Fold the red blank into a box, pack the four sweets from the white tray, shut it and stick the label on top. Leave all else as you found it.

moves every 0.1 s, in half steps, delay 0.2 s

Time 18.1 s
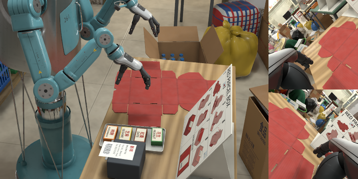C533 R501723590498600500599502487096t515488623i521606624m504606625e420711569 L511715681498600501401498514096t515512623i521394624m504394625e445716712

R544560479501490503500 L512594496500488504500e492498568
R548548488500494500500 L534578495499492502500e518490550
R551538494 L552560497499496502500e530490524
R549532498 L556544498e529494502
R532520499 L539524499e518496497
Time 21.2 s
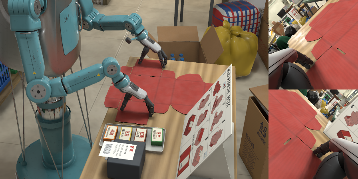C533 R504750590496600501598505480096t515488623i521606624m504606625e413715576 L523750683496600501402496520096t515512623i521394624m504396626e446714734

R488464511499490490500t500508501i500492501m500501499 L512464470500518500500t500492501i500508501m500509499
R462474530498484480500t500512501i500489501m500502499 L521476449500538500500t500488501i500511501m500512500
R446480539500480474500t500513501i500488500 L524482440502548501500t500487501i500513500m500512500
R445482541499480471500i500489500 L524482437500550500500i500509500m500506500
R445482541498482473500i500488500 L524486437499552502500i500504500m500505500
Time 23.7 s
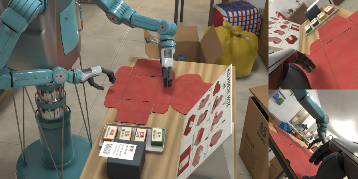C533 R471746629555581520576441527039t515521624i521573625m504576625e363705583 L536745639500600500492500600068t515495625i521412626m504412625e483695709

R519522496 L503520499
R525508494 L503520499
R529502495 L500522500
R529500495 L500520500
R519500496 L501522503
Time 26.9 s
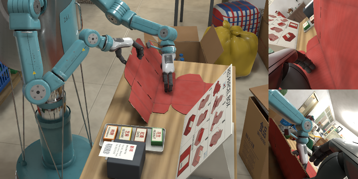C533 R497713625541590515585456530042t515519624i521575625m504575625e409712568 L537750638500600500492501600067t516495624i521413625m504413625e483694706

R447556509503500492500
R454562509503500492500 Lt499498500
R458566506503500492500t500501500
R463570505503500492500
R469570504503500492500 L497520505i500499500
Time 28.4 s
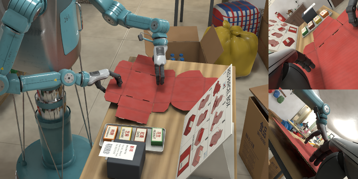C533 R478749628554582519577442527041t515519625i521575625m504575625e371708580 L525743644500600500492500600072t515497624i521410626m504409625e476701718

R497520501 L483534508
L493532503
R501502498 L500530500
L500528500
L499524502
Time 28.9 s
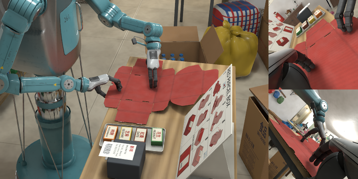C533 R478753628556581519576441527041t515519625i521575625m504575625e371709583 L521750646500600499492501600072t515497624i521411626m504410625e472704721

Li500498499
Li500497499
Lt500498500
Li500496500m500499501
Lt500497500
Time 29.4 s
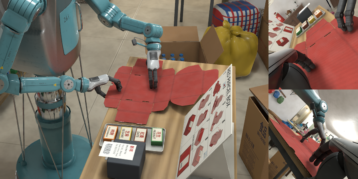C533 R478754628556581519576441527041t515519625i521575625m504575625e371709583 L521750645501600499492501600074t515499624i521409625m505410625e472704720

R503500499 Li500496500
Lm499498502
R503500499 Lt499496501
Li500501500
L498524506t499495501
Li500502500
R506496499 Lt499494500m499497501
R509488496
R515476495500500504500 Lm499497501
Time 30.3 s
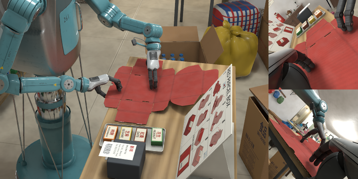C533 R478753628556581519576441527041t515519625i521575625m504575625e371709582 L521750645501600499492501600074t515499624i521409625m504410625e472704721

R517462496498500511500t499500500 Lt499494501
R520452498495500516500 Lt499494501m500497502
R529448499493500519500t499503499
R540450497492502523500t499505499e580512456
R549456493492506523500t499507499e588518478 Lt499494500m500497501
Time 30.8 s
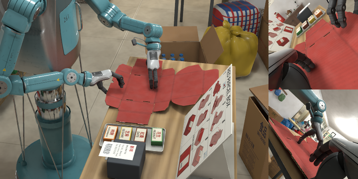C533 R481745627549586517581449528046t515514625i521575625m504575625e379710574 L521750645501600500492500600074t516498624i521409625m504409626e472704721

R553466491492514523500t499508500e583524508
R559476490495522523500t499508500 Lt498494500
R562486488495526523500t500509500
R565498487496528521500t500511499 Lm501498501
R561508487499526521500t500511499 Lm502498501
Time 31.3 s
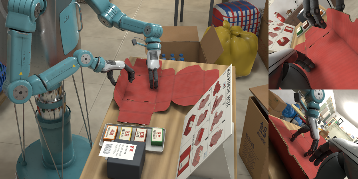C533 R493737624531595507593468520047t514514625i521575625m504575625e399715577 L521750645501600499492501600073t516497624i521409625m503408626e472704721

R554516487500524519500t501511499e566506537
R545518489499520516500t501511499e560498517 Lm502499500
R536518492499512513500t501511498e550494503 Lt497495500
R525516494499506509500e532496499 Lt497496501
Re514498500 Lm502500501
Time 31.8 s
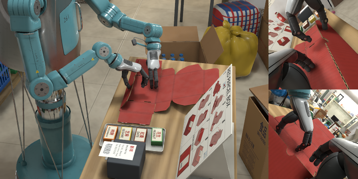C533 R505740621515599501599485501042t515518625i521575625m504575625e415717584 L521750645501600499491501600073t516496624i521409625m503408625e472704721

Lt497496500
Lt497496500
Lm502501501
R493502500500502500500t501509499
R471496505499504502500
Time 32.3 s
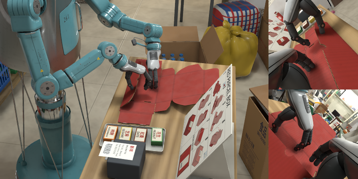C533 R506742621511599500599489499042t515518624i521575625m504575625e417716584 L521750645501600500491501600073t516497624i521409625m504408625e472704721

R454498509500504504500 Lt496496500
R454510509501504510500t501503500
R468530506501504513500t501500500
R486546503500502514500t500498501 Lm501502501
R499548502500500512500t500497501
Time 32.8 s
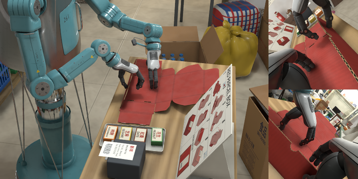C533 R496744623504600500600496495035t516525623i521575625m504575625e410717586 L521750645501600499491501600073t516497624i521409625m504408625e472704721

R503542499t500497501
R503530499t500498500 L497504505t496499500i500498500m501499501
L497466508500500504500m501498502
L509444515495492508500t500502500
Ri500503501 L526446531488476516500t502503500m499499500
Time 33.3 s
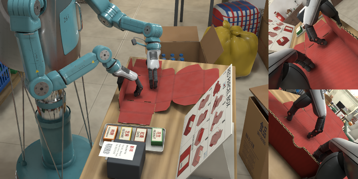C533 R496750623502600500600498495041t515518625i521573625m504574625e410718587 L520748646500600500491500600073t512496624i521408625m505407626e472704722

L534468543481466523500t503503500m499500499
R498512499500500504500t499503500m500502501 L535484549478462527500
Ri501504501 L535492549478462527500
L537494550478460527500
Ri501504501m500502501 L535494549478460527500t500501500
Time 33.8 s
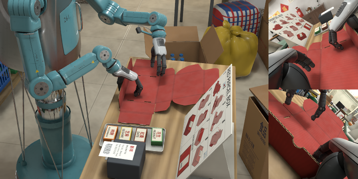C533 R496750623501600500600499495041t515518625i521573625m504575625e410718587 L528738657482596478459513590077t515499624i521407625m504407626e471704729

Ri501505501 L534494550478460527500
Rt500503499 L534496550479460525500
L535496549479462525500
L534496548478462527500
Rt499503499i501506501m499502501 L534496548478460527500
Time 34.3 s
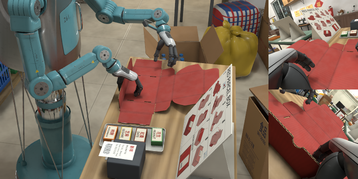C533 R496750623502600500600498495041t515518624i521574625m504575625e410718587 L536736668473585454429515569078t515500624i521407625m504407626e467705734

L533500542479460525500t500499500i500502500
L535506534479460525500t500490501i500508501m500503500
R501514498t499504500i501506501 L540512523479462525500t500498500i500502500m500502499
Ri501507501 L544520514478462527500t500493500i500505500m500503499
Rm500503501 L546526503478460527500t500503500i500497500m500501500
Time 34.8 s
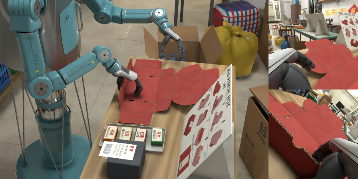C533 R496750623502600500600498495041t515518624i521574625m504575625e410718587 L545736677476567429407506537069t515494625i521412626m504409626e465706735

L548534492479460525500
L549538486478460524500
L550540482478460524500
L539534484484470521500
Rm500502502 L521518492494484510500
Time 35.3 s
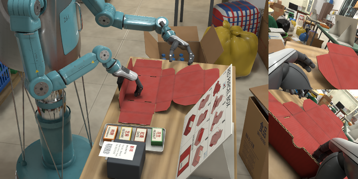C533 R496750623502600500600498495042t515519624i521575625m504575625e410718587 L558743675492545411401486502073t515497625i521409626m504410625e468707726

hold
Rt500504500
Ri500506501
hold
Rm500503501
Ri500505500 L503502499
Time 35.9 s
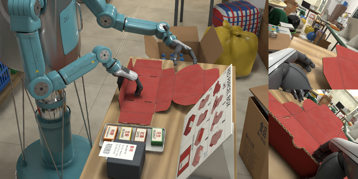C533 R496750623502600500600498495042t515519625i521576626m504575626e410718587 L561746674496542409402482496073t515497625i521409626m504410625e469706723

hold
L504502498
Ri500504500
hold
L500500496
L496498476
Rt500503499i499503500 L493498455
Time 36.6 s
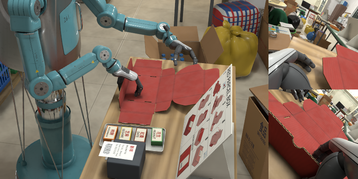C533 R496750623502600500600498495042t515519625i521576625m504575625e410718587 L561745674496542409402482496073t515497625i521409626m504410625e469706723

L492498442e494504494
Ri499502501 L489490446e495502508
L480456468e480510528
L466420490e464516541
Ri500501501 L450408504
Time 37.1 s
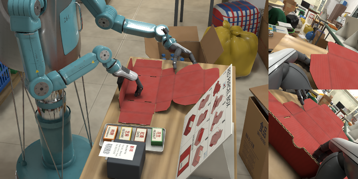C533 R496750623502600500600498495043t515518624i521576625m504575625e410718587 L558743662496543410402482496073t515497625i521409626m504410625e466708724

L440410509
L427422510
Rm501502501 L416434513i501501500
Ri501500500 L406450514
Rt499504500 L400464515
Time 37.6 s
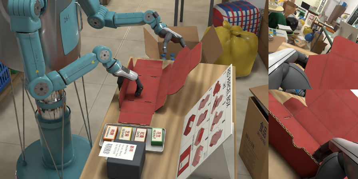C533 R496750623502600501600498495043t515518624i521576626m504575626e410718587 L540719664497543410402482495073t515497625i521408625m504410625e452712735

L395482516
L393496515i500502500
L396514514i500501500
Ri500499500m499502501 L404528513
Ri500499499 L423534510i500499500m500503500
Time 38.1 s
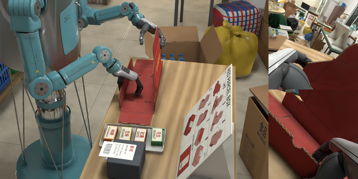C533 R496750623502600500600498495043t515518624i521576626m505575626e410718587 L515715668497543410402482495074t515497625i522410625m504407626e428714743

Rm499502500 L442532508t500500499m500504499
L469522504
Ri500498500 Lm499504500
Lm499504500
Rt500504500m500501501
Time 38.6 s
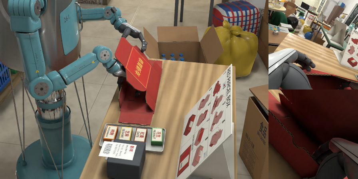C533 R496750623502600500600498495043t514518624i521576625m504576625e410718587 L500721670497542409402483495074t515497624i522409625m505408625e414711747

Lm499504500
Rt501504500m500501502 L525488494
Ri500497501 L564468489
L595460485
L607470485
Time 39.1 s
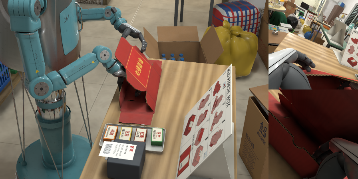C533 R496750623502600500600498495042t515518625i521576625m504576625e410718587 L505718669496542409402482496072t515497624i522409625m504412625e421713745

Rt501505499i500497500 L610486484m499500500
L610502484t500498500i499501500
L605520484
Ri500497499 L600536488504500498500t500498500m501501500
L581546495510504495500t500497500
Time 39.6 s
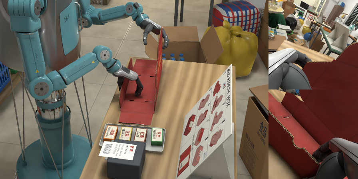C533 R496750623502600500600498495042t515518624i521575626m504575626e410718587 L531715666495542409402482496071t515497624i521410625m503412625e448713738

L556550505518508490500t500491500i500505500m501503500
Rm499502501 L535554513526512486500t501480499i500512500m500507500
L519558515530514486500t500498500i500504500m500502500
Ri501500500 L502562515531514484500t500499500i500501500m500502500
L480562516530516486500t500504501i500501500
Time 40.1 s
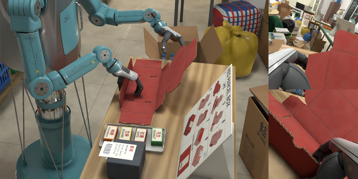C533 R496750623502600500600498496041t515518624i521573625m504575625e410718587 L547730667492558419401490503050t515483624i521418626m504417625e460708737

Ri501501500 L459558516529516488500t500498500i500502500
L447554516527514487500t501489499i500507500m500503500
Ri500502500m500501501 L436538514518510490500t500497500i500502500m500501500
L430516513t500504500m500502500
Ri499502501 L430500505i500498500
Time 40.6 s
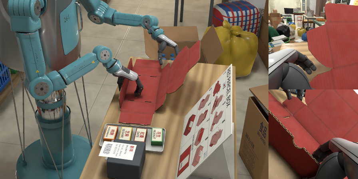C533 R496750623502600500600498496041t515518624i522573625m504576625e410718587 L538744671491576436401500514046t516481624i521421626m504418625e453710742

L431496496
Ri499503501 L438494477i501501500
L449494458
L467496444
Ri499504501m500500502 L486500436
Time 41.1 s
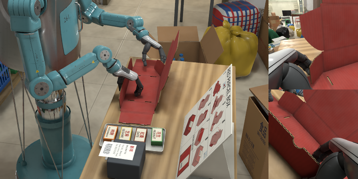C533 R496750623502600500600498496041t515519624i521573625m504576625e410718587 L520744670491577437401500515053t515487624i521418626m504420625e440712745

L500500441i500503499
L507502452
Ri500504500m500500501 L508502469
hold
Li500499501
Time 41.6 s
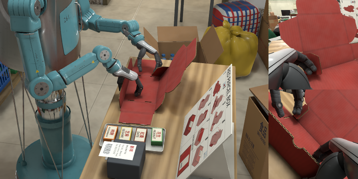C533 R496750623502600500600498496041t515519624i521574626m504575626e410718587 L518743656490577437401500515051t515487624i521422625m504420625e441716734

Li500498501
hold
L499502509i500498500
L490506538
L482508569
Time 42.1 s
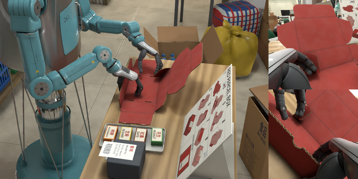C533 R496750623502600500600498496042t515519624i521576625m504576625e410718587 L518743655490577436401500515052t515487624i521421625m504420625e441715734

Ri501501501m500500501 L479508581
L483504582
L486502581
Ri501501500 L479502577e469468561
L456500555e451474547
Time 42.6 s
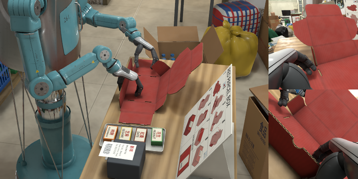C533 R496750623502600500600498496042t515518624i521576626m504575626e410718587 L513744674491577437401500515052t515487624i521419625m504420625e434709752

L439500521
L449502479502500501500
L477502454
Ri500500499 L516502460
L546500477
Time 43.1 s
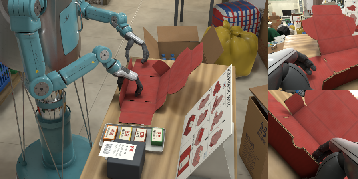C533 R496750623502600500600498495042t515518624i521576626m504575625e410718587 L502744680491577437401500515052t515487624i521419625m504420625e423708755

L557500484
Ri500499501m499499501 L553500477
Ri500499501 L542500463
L530500453t500498500
L516502446
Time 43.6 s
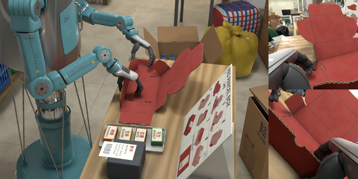C533 R497750623502600500600498496042t515519624i521576625m504575625e410718587 L513744673490577437401500515054t515489624i521419625m504420625e435712747

L505502444t501498500
Rm499500501 L494500446
L489500455t501498501
L486500463i500501500
Ri500499500 L488502474t502499500
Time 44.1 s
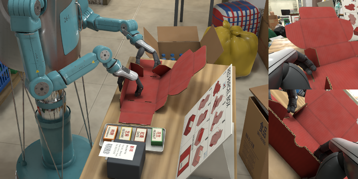C533 R497750623502600500600498496042t515518624i521575625m504575625e410718587 L515744659490577437401500515052t514486624i521420625m504420625e437716736

L492502486t502500500
Li500499500
Rt501505500m500501500 Lt501502500
hold
L503500507t501502500
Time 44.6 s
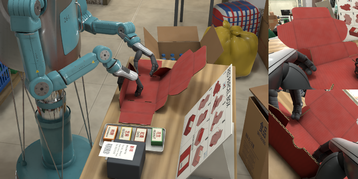C533 R497750623502600500600498496042t515518624i521575626m504575625e410718587 L513745655490577437401500515050t515485624i521420625m504420625e436716733

R497514498 L510500525t501502500
Ri500498500 L516502541t500502500
L517502548t500502500
R497512498t501503500i500500499m500502501 L515500550t500502500
R500504496m500503501 L514500549i501499500
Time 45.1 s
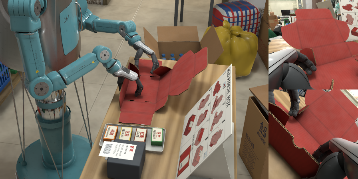C533 R496750623502600500600498495042t515518625i521576625m504575625e410718587 L514744661490577437401500515051t516486624i521420625m504420625e437715739

R502498497t500503499i500495500m500496500 L513500551t499500500
R498496499t500501499i500490500m500490500 L511502550
R492496502499502502500i500489501m500488500e500498496 L511502550498500499500t499504500i500496500m500496500
R488496504500504500500t500502500i500501500m500501500e499498490 L516500553494500498500t500509500i499490500m500490500
R488496504t501517497i500495498m500498498e499498490 L521500553489500498500t500514500i499486500m500485500
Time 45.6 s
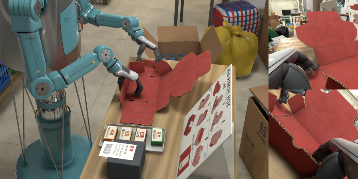C533 R496750622500600500600500495034t516520624i521569625m504570625e410718586 L518745674490577437401500515053t515487624i522419625m504419625e438710750

R488496504500504500500t502529492i499487495m500494497e499498490 L523500553486500496500t500517500i500484500m500483500
R488496504t503531489i499482494m500490496e499498490 L523500553486500496500t500516499i500488500m500484500
R488496504500504500500t502521492i499487496m500492498e498498496 L525500554486500496500i500492499m500490500
R489498502t501513495i500489497m500494499e494500501 L525500554486500496500i500496499
Rt501513495i500487496m500496500 L525500554486500496500
